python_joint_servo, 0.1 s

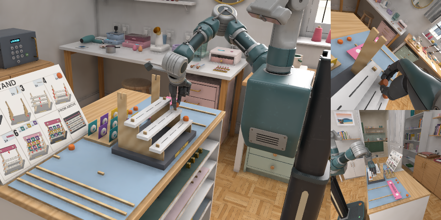R joints 122 27 -118 120 97 -103 161, 428 -120 144, 1 -3 -100, 21 -98 3, 14, tips 13 32 124, 24 59 125, 6 63 125, -10 43 56, -22 42 51. Torso joints 621. Base. Camera -57 938 624, 41 -82 -40, -89 -46 4
arm.servo_j([2.134, 0.472, -2.063, 2.103, 1.699, -1.797, 2.815])
arm.gripper.move(0.014)
arm.move_thumb(0.013, 0.032, 0.124)
arm.move_index(0.024, 0.059, 0.125)
arm.move_middle(0.006, 0.063, 0.125)
arm.move_ring(-0.010, 0.043, 0.056)
arm.move_little(-0.022, 0.042, 0.051)
torso.move(0.621)
base.move(0.000, 0.000, 0.000)

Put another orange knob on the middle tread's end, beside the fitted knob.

arm.servo_j([2.152, 0.458, -2.100, 2.100, 1.702, -1.761, 2.812])
arm.gripper.move(0.000)
arm.move_thumb(0.016, 0.049, 0.118)
arm.move_index(0.022, 0.051, 0.123)
arm.move_middle(0.006, 0.052, 0.121)
arm.move_little(-0.022, 0.041, 0.051)
